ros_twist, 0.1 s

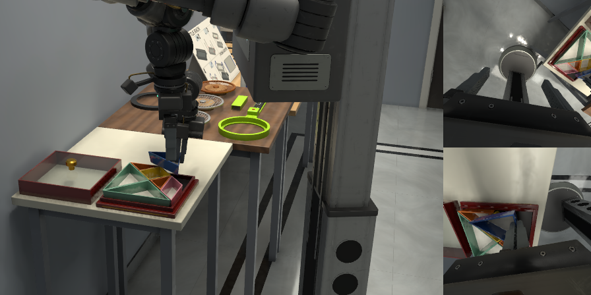R 254 -295 85, 10 -1 -99, -99 11 -10, 2. L 291 77 284, 0 0 -100, 0 -100 0, 110. Camera 327 1362 821, -10 -91 -39, -99 10 2

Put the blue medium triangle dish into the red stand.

right_twist: {linear: {x: -0.062, y: 0.073, z: -0.009}, angular: {x: 0.02, y: 0.00, z: -0.62}}
right_gripper: {position: 0.000}
left_twist: {linear: {x: 0.000, y: 0.000, z: 0.000}, angular: {x: 0.00, y: 0.00, z: 0.00}}
left_gripper: {position: 0.110}
